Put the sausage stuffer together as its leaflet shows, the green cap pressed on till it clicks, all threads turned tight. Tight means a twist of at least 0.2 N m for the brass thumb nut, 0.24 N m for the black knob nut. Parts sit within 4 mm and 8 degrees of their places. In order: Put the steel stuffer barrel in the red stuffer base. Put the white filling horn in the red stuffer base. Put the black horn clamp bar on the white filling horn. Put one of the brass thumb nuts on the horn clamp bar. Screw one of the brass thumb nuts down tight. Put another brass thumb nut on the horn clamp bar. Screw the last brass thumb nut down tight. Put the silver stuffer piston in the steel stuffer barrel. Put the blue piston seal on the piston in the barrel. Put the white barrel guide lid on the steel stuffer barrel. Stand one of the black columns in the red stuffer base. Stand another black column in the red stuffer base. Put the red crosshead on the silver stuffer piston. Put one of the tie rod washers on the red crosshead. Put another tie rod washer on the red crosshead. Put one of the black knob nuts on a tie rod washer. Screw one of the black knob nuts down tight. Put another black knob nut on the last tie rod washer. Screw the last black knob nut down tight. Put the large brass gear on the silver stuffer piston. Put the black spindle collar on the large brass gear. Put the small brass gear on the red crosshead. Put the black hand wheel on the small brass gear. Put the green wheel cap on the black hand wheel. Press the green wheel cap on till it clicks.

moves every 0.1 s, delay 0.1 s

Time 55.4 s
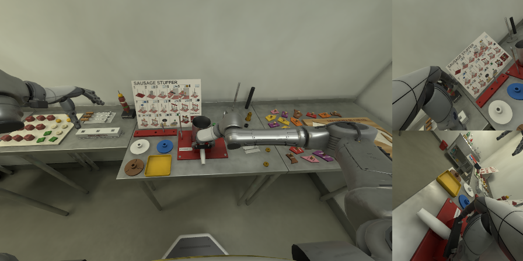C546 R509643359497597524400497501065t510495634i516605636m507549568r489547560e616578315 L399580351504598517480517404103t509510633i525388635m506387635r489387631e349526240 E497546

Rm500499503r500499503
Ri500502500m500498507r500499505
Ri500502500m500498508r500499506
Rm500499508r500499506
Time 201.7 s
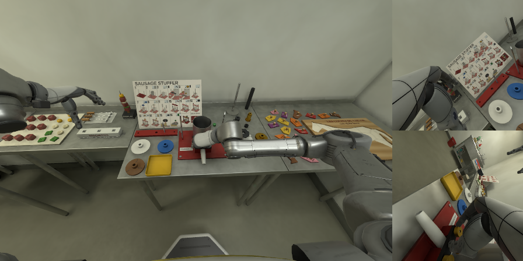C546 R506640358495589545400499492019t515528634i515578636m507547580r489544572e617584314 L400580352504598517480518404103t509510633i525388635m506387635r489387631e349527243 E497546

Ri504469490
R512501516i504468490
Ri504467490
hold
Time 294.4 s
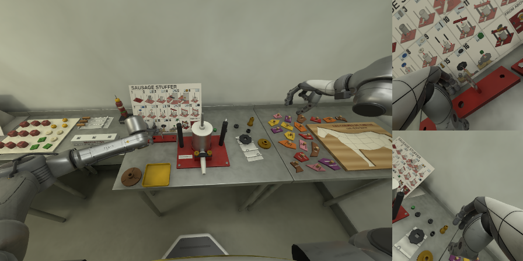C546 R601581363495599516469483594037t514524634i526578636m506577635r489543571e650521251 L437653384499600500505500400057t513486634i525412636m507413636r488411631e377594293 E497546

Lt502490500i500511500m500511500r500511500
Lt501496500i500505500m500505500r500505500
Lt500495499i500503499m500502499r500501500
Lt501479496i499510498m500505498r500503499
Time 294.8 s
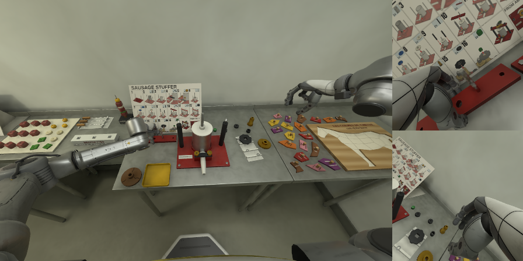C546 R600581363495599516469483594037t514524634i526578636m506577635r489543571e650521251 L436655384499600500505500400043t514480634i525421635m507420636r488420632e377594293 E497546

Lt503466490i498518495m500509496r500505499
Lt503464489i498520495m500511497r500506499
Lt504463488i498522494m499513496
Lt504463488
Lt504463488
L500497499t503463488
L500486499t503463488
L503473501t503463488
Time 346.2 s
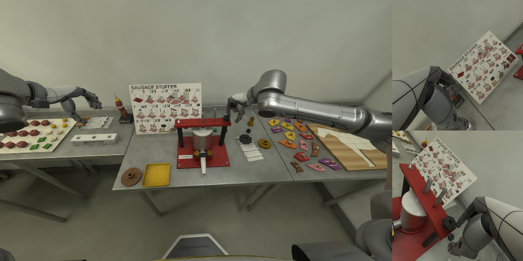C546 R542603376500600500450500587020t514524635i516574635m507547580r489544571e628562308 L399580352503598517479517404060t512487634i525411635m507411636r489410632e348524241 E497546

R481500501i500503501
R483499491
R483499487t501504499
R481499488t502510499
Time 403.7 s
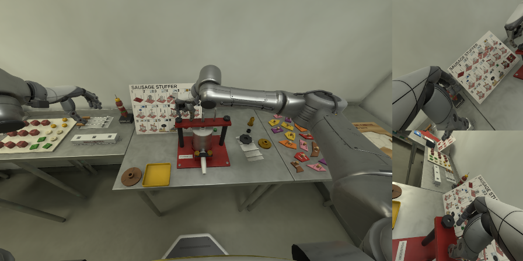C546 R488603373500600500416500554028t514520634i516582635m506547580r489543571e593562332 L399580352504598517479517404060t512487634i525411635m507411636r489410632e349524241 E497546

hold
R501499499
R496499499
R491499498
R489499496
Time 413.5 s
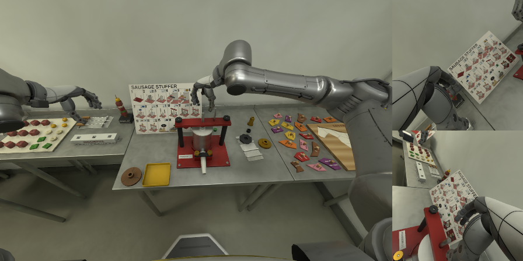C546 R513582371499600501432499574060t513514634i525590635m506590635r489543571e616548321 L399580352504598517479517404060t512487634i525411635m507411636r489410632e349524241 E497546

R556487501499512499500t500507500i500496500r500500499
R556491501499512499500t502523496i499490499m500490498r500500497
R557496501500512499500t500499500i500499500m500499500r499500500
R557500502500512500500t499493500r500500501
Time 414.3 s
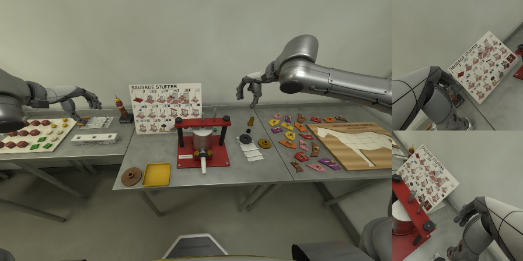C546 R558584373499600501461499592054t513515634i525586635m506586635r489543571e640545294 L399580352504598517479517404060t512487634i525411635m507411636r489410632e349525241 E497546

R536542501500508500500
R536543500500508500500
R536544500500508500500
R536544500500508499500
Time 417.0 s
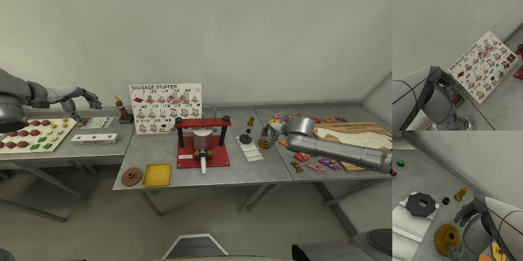C546 R603648375500600500495500600049t513518634i525583635m506583635r489543571e647569277 L399580352504598517479517404060t512487634i525411635m507411636r489410632e349525241 E497546

R500512499t502511501i500490500m500490500
R500507499t501509501i500489500m500489500
R500502499500501500500t501509500i500489500m500489500
Rt501504500i500495500m500495500
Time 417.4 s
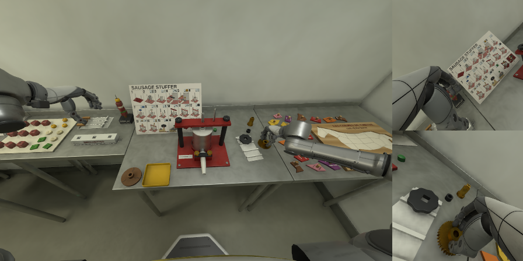C546 R603652375500600500495500600025t515529635i525570636m506570635r489543571e647572277 L399580352504598517479517404060t512487634i525411635m507411636r489410632e349525242 E497546

R500500499500500500500m501500500
Rt501507498i499496499m500497498
Rt501515496i499493498m500493497r500500497
Rt502521494i499490497m499490496
Rt502520494r500500497
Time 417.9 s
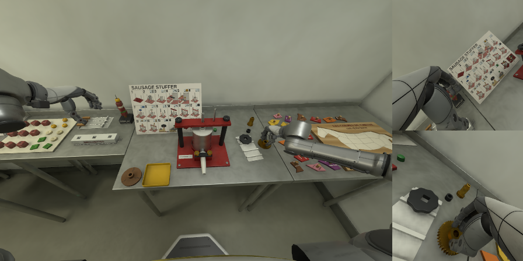C546 R603652375500600500495500600022t515531634i526568636m507569635r489544569e646572277 L399580352504598517479517404060t512487634i525411635m507411636r489410632e349525241 E497546

Rt502520494i498489497m500489496r500500497
Rt502520494r500500497
R500497500t502520494r500500497
R499487499t502520494r500501497
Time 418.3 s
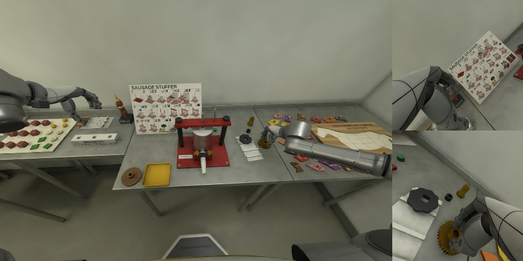C546 R603652375500600500495500600021t515531634i525568636m507568635r489544565e646572277 L399580352504598517479517404060t512487634i525411635m507411636r489410632e349525241 E497546

R497473499t502520494m499490496r500501497
R488460499500499500500t502520494r500501497
R479451498500498500500t502520494r500501498
R474448498500498500500t502520494
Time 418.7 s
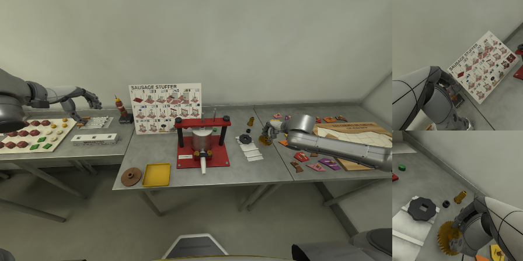C546 R598638375500600500494500600021t515531634i525568636m506568635r489545561e647564277 L399580352504598517479517404060t512487634i525411635m507411636r489410632e348525241 E497546

R473449498500498500500t501520494r500501499e499477509
R472450499500498501500t501520494r500501499e497477512
R473450499500498500500t501520494
R473450498500497500500t501520494
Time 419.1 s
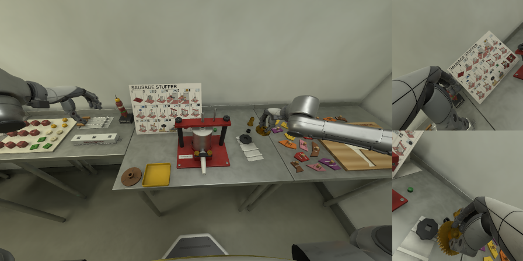C546 R587617375500600501491499600021t515531634i525568636m506568635r489546560e647555281 L399580352504598517479517404060t512487634i525411635m507411636r489410632e349525241 E497546

R473450497t501520494
R473449498500498500500t501520494
R473450498500498500500t501520494
R473450498500497500500t501520494
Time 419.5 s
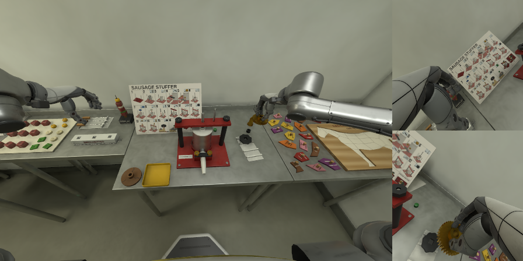C546 R576597374500600501488499599021t515531634i525568636m506568635r489546560e644548286 L399580352504598517479517404060t512487634i525411635m507411636r489410632e349525241 E497546

R472452498t501520494
R467457498500497500500t501520494
R461465497500497500500t501520494e482492529
R454479497500496500500t501520494e477499534
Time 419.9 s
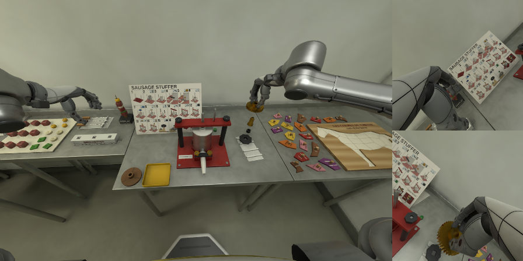C546 R562580373500600501484499599021t515531634i525568636m506568635r489546560e638543296 L399580352504598517479517404060t512487634i525411635m507411636r489410632e349525241 E497546

R448491497500496500500t501520494e472506538
R446498497500496500500t501520494e468509539
R446498497500495501500t501520494e467507536
R446498496500495501500t501520494e463506535
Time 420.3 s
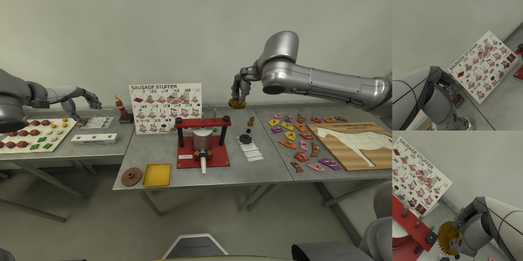C546 R539578373500600500478499597021t515531634i525568636m506568635r489546560e626546312 L399580352504599517479517404060t512487634i525411635m507411636r489410632e349525241 E497546

R447498496501496500500t501520494e461507534
R447498496501496500500t501520494e459505532
R449499496501495500500t500520494e460504528
R459507497500496501500t500520494e467507521
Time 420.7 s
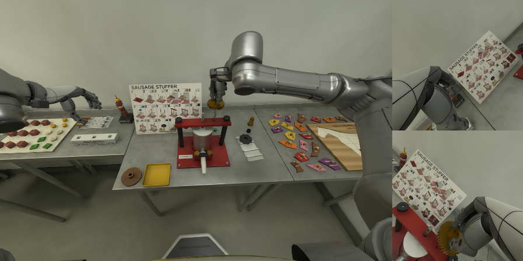C546 R516578372500600501471499596021t515531634i525568636m506568635r489546560e609547325 L399580352504598517479517404060t512487634i525411635m507411636r489410632e349524241 E497546

R471516497500498501500t500520494e478513512
R487519498t500520494e488515506
R498516498t500520494e497514501
R502509498t500520494e499507500
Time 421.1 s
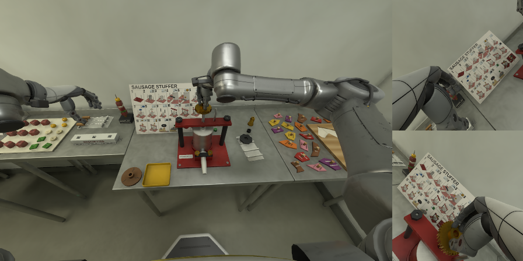C546 R508586371500600501470499595021t515531634i525568636m506568635r489546560e603553328 L400580352504598517479517404060t512487634i525411635m507411636r489410632e349524241 E497546

Rt500520494e500502500
R501498499t500520494
Rt500520494
Rt500520494
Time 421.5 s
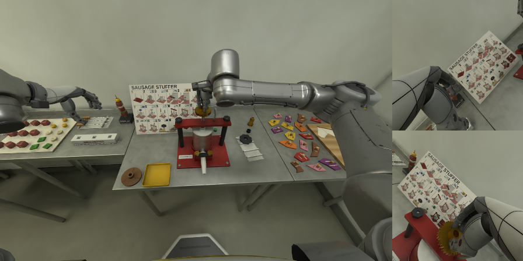C546 R508587371500600501470499595021t515531634i525568636m506568635r489546560e603553328 L399580352504598517479517404060t512487634i525411635m507411636r489410632e349524241 E497546

Rt500520494
R503498499t500520494i499489496
R504498498t500520494
Rt500520494
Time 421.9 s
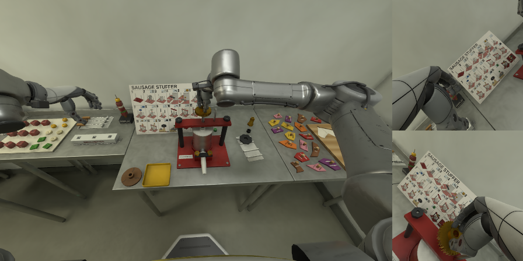C546 R509587371500600501470499595021t515531634i526567635m506568635r489546560e604553328 L399580352504598517479517404060t512487634i525411635m507411636r489410632e349524241 E497546

Rt500520494i498490497
Rt500520494
Rt500520494
Rt500520494
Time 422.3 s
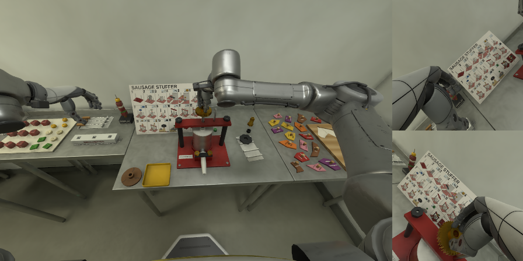C546 R509587371500600501470499595021t515531634i526568636m506568635r489546560e604553328 L399580352504598517479517404060t512487634i525411635m507411636r489410632e349524241 E497546

R500498499t500520494
R500500499t500520494
R500501499t499520494
R501502499t499520494
R502503499t499520494
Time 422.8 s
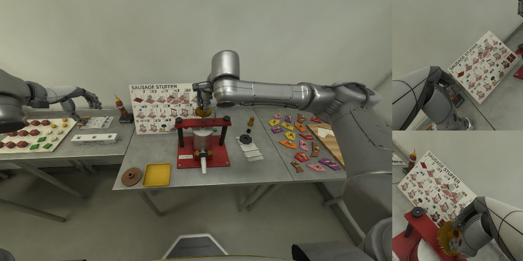C546 R508588371500600501470499595021t515531634i526568636m506568635r489546560e603554328 L399580352504598517479517404060t512487634i525411635m507411636r489410632e349524241 E497546

R502503498t499520494
R501503498t499520494
R501503499t499520494
Rt499520494
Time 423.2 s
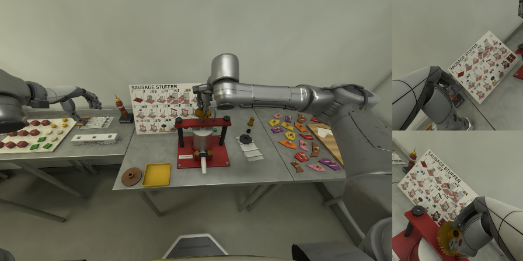C546 R509590371500600501470499595021t515531634i526568636m506568635r489546560e604556328 L399580352504598517479517404060t512487634i525411635m507411636r489410632e349524241 E497546

Rt499520494
Rt499520494
Rt499520494
Rt499520494
Rt499520494
Rt499520494
R500497499t499520494
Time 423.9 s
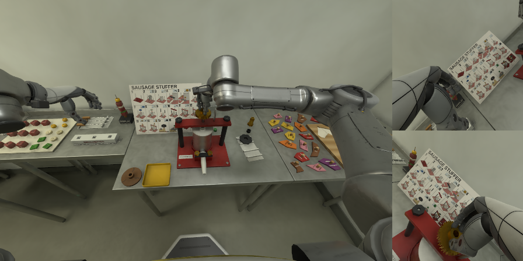C546 R509591371500600501470499595021t515531634i526568636m506568635r489546560e604556328 L399580352504598517479517404060t512487634i525411635m507411636r489410632e349524241 E497546

Rt499520494
Rt499520494
R501498499t499520494
Rt499520494
R501505499t499520494
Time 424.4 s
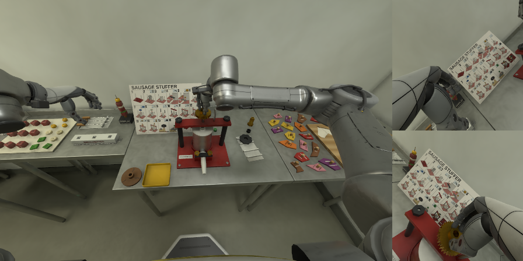C546 R508590371500600501470499595021t515530634i526568636m506568635r489546560e603556328 L399580352504598517479517404060t512487634i525411635m507411636r489410632e349524241 E497546

R501513499t499520494
R501519499t499520494
R501520499t499520494
R501517499t499520494
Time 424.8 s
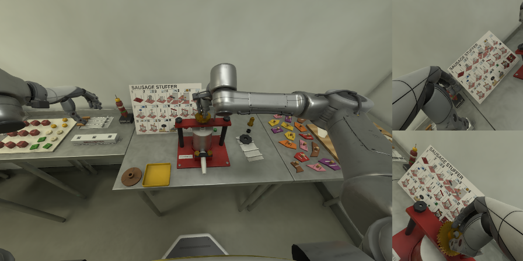C546 R508598371500600501470499595021t515530634i525567636m506568635r489546560e604561327 L399580352504598517479517404060t512487634i525411635m507411636r489410632e349524241 E497546

R501511499t499520494
R500504499t499520494
Rt499520494
R501499499t499520494
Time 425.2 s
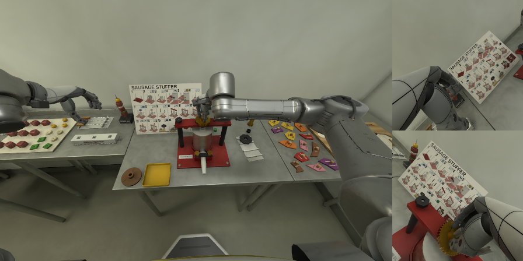C546 R508601371499600501470499595021t515530634i525567635m506568635r489546560e603563327 L399580352504598517479517404060t512487634i525411635m507411636r489410632e349524241 E497546

Rt499520494
R501500499t499517495i499492497m500492497
Rt499507498i500497499m500497499
Rt500499500i500501500m500501500
hold
Ri500501500m500501500
Rt500499500i500501500m500501500
Rt500498500i500502500m500502500
Rt499494500i500507500m500506500r500499502
Rt499491500i500510500m500509500r500499506
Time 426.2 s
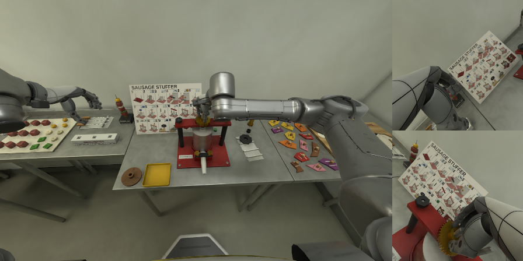C546 R508602372500600501470499595032t514525634i526573635m506574635r489546561e604563327 L399580352504598517479517404060t512487634i525411635m507411636r489410632e349524241 E497546

Rt498487499i500512500m500511500r500497507
Rt498487499i500509500m500509500r500498507
Rt498489499r500499505
Rt500500501
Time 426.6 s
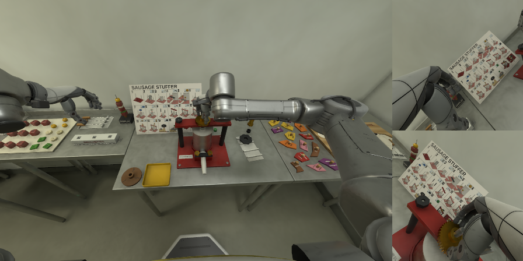C546 R508602371500600501470499595055t512512633i526584636m506584635r489543569e604563327 L399580352504598517479517404060t512487634i525411635m507411636r489410632e349524241 E497546

Rt501505501m501502500r500500502
hold
hold
R501498499
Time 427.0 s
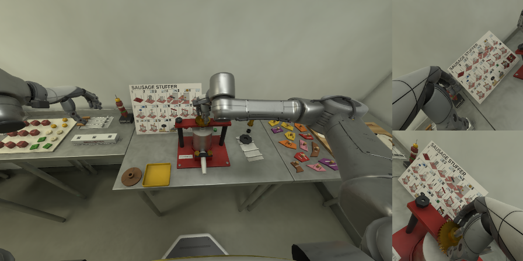C546 R508602371500600501470499595052t513517634i526584636m507585635r489543571e604563327 L399580352504598517479517404060t512487634i525411635m507411636r489410632e349524241 E497546

R501489499m500499500
R502477500
R507479513500498500500e502485501
R514492529500495500500e506489498
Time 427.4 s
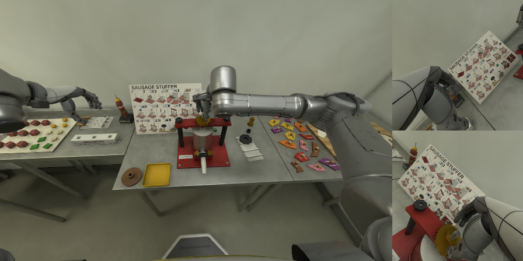C546 R509595374500600501469499595051t513517634i526584636m507584635r489543571e604559328 L399580352504598517479517404060t512487634i525411635m507411636r489410632e349524241 E497546

R519505541500494500500
R522513545500494500500
R528519540501493501500
R535522532501492501500
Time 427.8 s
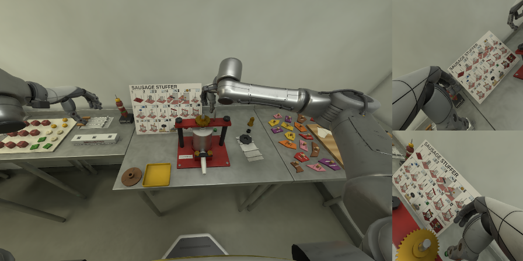C546 R518600391500600500460500591051t513517634i526584636m507584635r489543571e607559325 L399581352504598517479517404060t512487634i525411635m507411636r489410632e349525241 E497546

R542524524501492500500
R545525518501492500500
R546525516501492501500
R546525516501491501500e517503487
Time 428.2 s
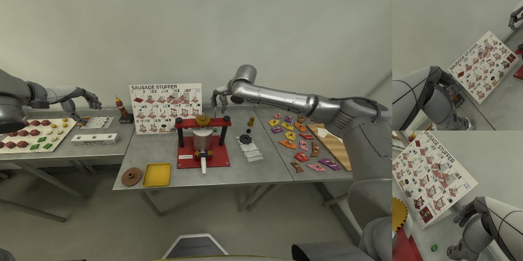C546 R536611401500600500448500586051t513517634i526584636m507584635r489543571e616563319 L399580352504598517479517404060t512487634i525411635m507411636r489410632e349524241 E497546

R546525516500491500500
R546525516500492500500
R545525515500492500500
R546525514501492500500
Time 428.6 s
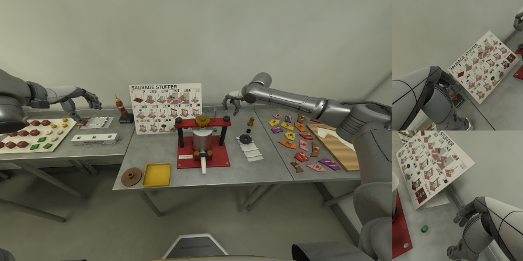C546 R555622408499600500438500578051t513517634i526584636m507584635r489543571e620563315 L399580352504598517479517404060t512487634i525411635m507411636r489410632e349524241 E497546

R546524505501492500500
R545525494500493500500
R544526486500494500500
R543526481500494499500
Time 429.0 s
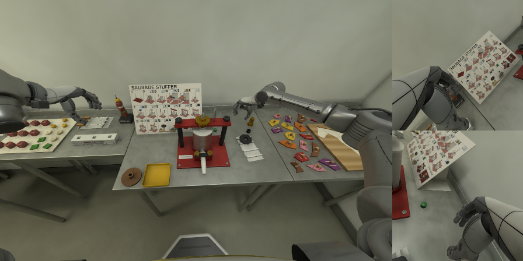C546 R574633407499600500430499571051t513517634i526584636m507584635r489543571e625567310 L399580351504598517479517404060t512487634i525411635m507411636r489410632e349524241 E497546

R537526482500495499500e512506485
R530526485500496500500
R517524491
R506520496
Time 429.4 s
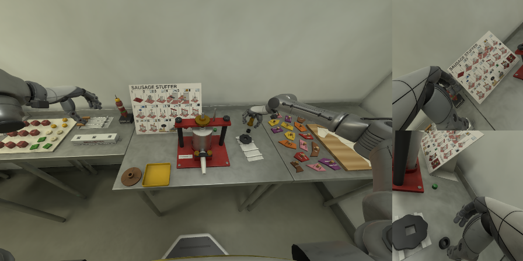C546 R586644402499600501425499567051t513517634i526584636m507584635r489543571e629570305 L399580352504598517479517404060t512487634i525411635m507411636r489410632e349524241 E497546

R500511498
R500503499
R500499499
hold
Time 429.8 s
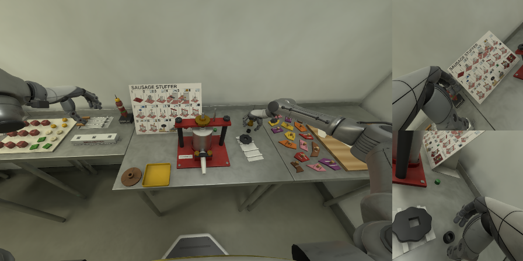C546 R587648401499600500426499567051t513517634i526584636m507584635r489543571e629572305 L399580352504598517479517404060t512487634i525411635m507411636r489410632e349524241 E497546

hold
hold
hold
R499499499
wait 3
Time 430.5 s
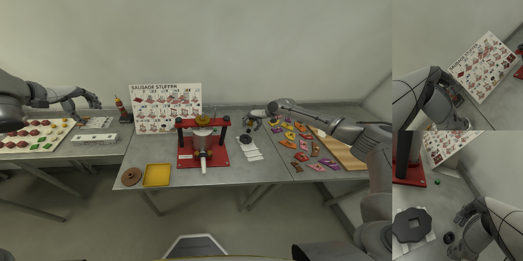C546 R586648401499600500426499567051t513517634i526584636m507584635r489543571e629572305 L399580352504598517479517404060t512487634i525411635m507411636r489410632e349524241 E497546

R500507499t501503500i500497500m500497500
R500515499t501506500i500493500m500494500
R500516499t502509500i500491500m500491500
R500512499t502511500i500490500m500490500
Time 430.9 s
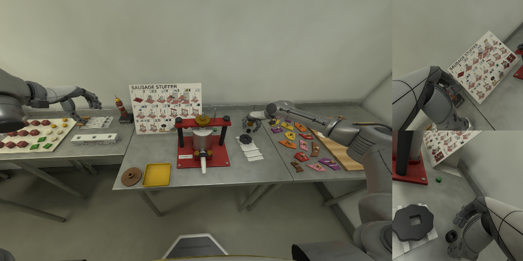C546 R586653401499600500426499567039t514522634i526578636m507578635r489543571e627575305 L399580352504598517479517404060t512487634i525411635m507411636r489410632e349524241 E497546

R500507498t502511500i500489500m500489500
R500502498500500499500t502510500i500489500m500489500
Rt501504500i500494500m500495500
R500499499t500500499i500498500m500499500
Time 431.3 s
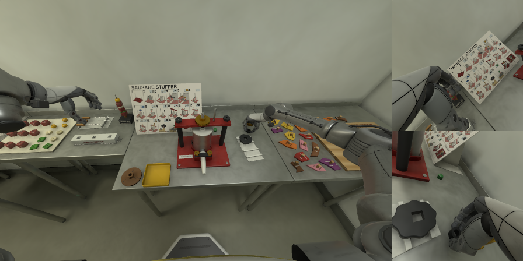C546 R586654401500600500426500567020t515531635i526567636m507567636r489543571e627576306 L399580352504598517479517404060t512487634i525411635m507411636r489410632e349524241 E497546

Rt501508497i499496498m499497498r500500499
Rt502516495i498492497m499493497r500500497
Rt502521494i498490497m499491496
Rt502519494i498490497r500500497
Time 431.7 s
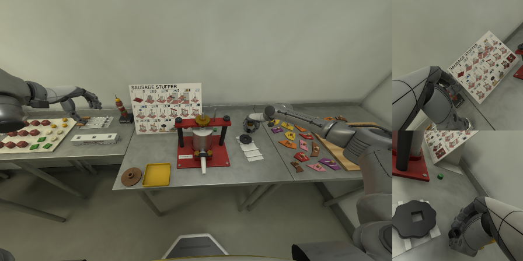C546 R586655401500600500426500567017t516533634i526567636m506566635r489543569e627576305 L399580352504598517479517404060t512487634i525411635m507411636r489410632e349524241 E497546

Rt501519494i498489496r500500497
Rt501518494r500500497
R500497499t501518494r500500497
R499487500t501518495r500501497
